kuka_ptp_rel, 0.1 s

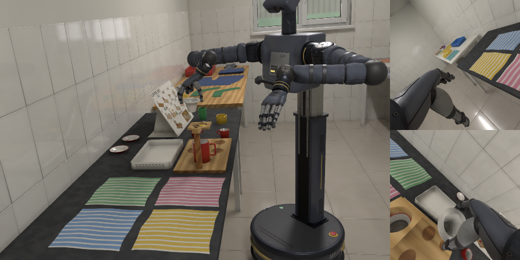R joints 84 47 -80 121 53 -106 101, 511 -211 286, 0 0 -100, 82 -57 0, 83, tips 15 -2 125, 23 98 125, 6 95 125, -10 43 56, -22 41 51. L joints 73 72 -75 122 35 -78 78, 552 358 284, 24 10 -97, -88 -39 -26, 96, tips 15 12 123, 21 -104 125, 4 -106 126, -13 -106 122, -28 -104 102. Torso joints 766. Base. Camera 1462 1301 706, -51 -80 -31, -83 56 -8

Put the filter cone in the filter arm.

R: PTP_REL {A1 2.68, A2 -3.19, A3 -2.74, A4 -2.63, A5 1.95, A6 -0.04, A7 3.05}
R: GRIP(68.4)
L: PTP_REL {A1 0.17, A2 -0.01, A3 -0.07, A4 0.01, A5 0.10, A6 -0.06, A7 -0.03}
L: GRIP(95.5)
